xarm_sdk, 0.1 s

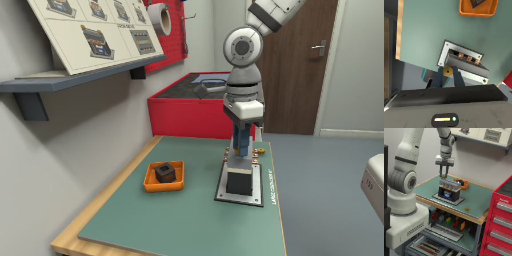R 470 24 953, 0 0 -100, 47 -88 0, 23. Base. Camera 429 458 1199, 31 -86 -40, -95 -31 -7
arm.set_servo_cartesian([470.0, 23.9, 953.2, 179.9, 0.1, 28.0])
arm.set_gripper_position(178)
base.move(0.0, 0.0, 0.0)

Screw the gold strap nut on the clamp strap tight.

arm.set_servo_cartesian([470.1, 23.9, 953.1, 179.9, 0.1, 28.0])
arm.set_gripper_position(263)
